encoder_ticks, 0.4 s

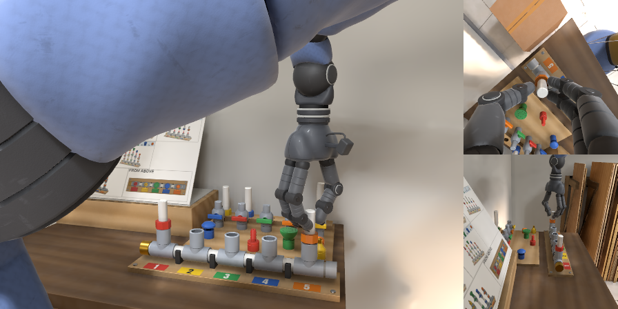R joints 131 46 -124 127 -71 20 15, 612 -259 956, 0 0 -100, -87 48 0, 22, tips 0 -23 177, 15 21 178, -15 22 178. Torso joints 568. Camera -35 -471 1168, 85 51 -14, 51 -86 -1
3537,2573,635,3491,1237,2270,2215,22,0,-23,177,15,21,178,-15,22,178,568

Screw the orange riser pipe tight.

3551,2564,614,3490,1257,2275,1707,22,0,-23,177,15,21,178,-15,22,178,568
